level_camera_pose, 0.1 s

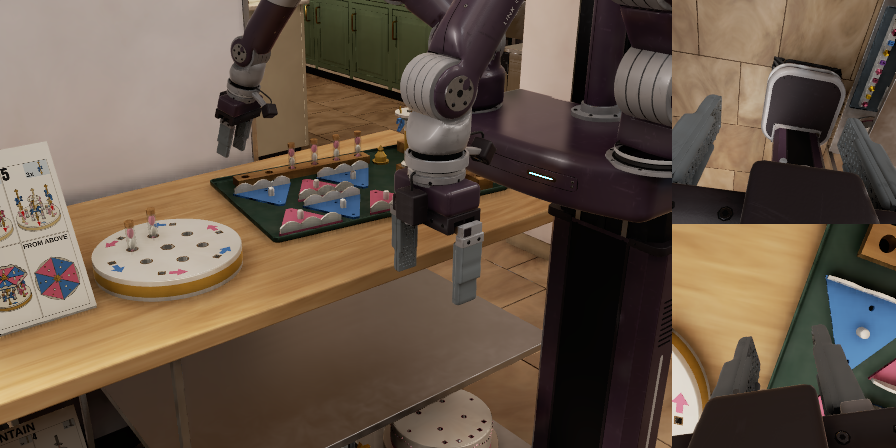R -238 518 1625, -26 95 15, 54 1 84, 44. L 105 423 820, 0 100 0, -57 0 82, 94. Base. Camera 1466, -1 40 92, 100 2 0
R441629656474595515554501584044 L526606455500600500443500582094 B500500500

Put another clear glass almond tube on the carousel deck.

R449630671477596518563500577044
